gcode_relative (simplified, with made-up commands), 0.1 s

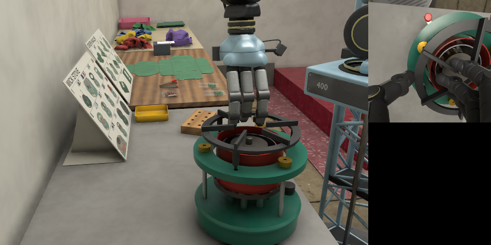R 461 -48 235, 5 11 -99, 43 89 12, 36, tips 0 -38 175, 30 44 179, 0 22 175, -30 44 179. Base. Camera 967 553 540, -46 -79 -39, -86 51 -3

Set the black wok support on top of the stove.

G91 G1 X-0.2 Y-0.5 Z-2.5 A0.5 B0.0 C0.3 S21.3
